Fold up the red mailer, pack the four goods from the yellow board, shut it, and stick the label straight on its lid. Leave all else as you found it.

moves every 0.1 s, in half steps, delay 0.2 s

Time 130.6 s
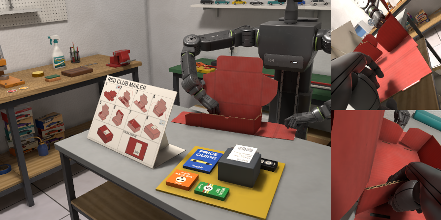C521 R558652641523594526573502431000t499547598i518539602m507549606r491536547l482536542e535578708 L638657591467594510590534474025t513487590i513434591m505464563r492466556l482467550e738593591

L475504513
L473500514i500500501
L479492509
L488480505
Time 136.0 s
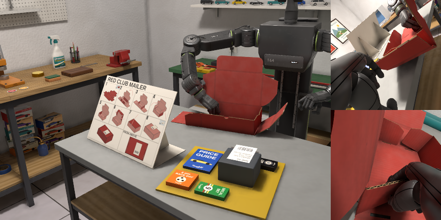C521 R558652641523594526573502431000t499547598i518538602m507549605r491536547l482536542e535578708 L648633586466594501594534497026t513487591i513434593m505464563r492466556l482467550e752573597

Lt499519506i504487505m499450531r498454541l495465539
Lt500511502m500462517r499446524l493443523
Lt498505500i503496500m500477502r500469506l495456506
Lm500490499r500486499l499480496
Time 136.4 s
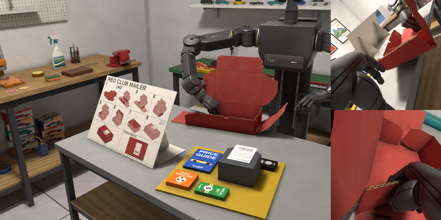C521 R558652641523594526573502431000t499547598i518538602m507549605r491536547l482536542e535578708 L648633586466594501594534497075t514508604i516414605m503427605r489437602l479449590e752573597

Lm500493499r500493499l500492496
L492510509500500503500t500495501i500507501m500505500r500502499l500501501
L481528524501500507500t500492501i500505501m500505500r500503499
L466540538502502512500i500507501m500505500
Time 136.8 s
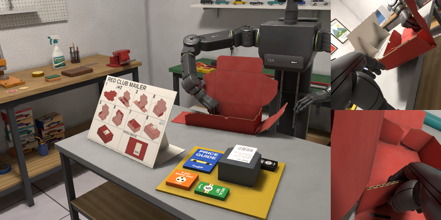C521 R558652641523594526573502431000t499547598i518538602m507549605r491536547l482536542e535578708 L648632586466594501594534497081t513510603i518411604m503411605r490412603l477415587e752573597

L455538542500504513500t500495501i500502500m500501500r500503500
L442526543502508512500t500486501i500508501m500504500e452522467
L432510540500512510500t500498500i500501500m500501500r500502500e449532467
L427496537501514507500t500491500i500504501m500503500e446536466
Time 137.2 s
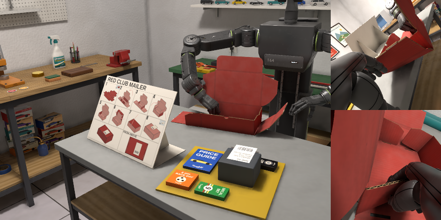C521 R558652641523594526573502431000t499547598i518538602m507549605r491536547l482536542e535578708 L643638592460592502592540495071t513501605i518419606m503417605r490418602l476418589e748575594

L427484531499516506500t500507499i500497499m500501500e444514463
L428474528501518504500m500501500
L429470524501520504500m500499500
L429470524500522503500i500499500
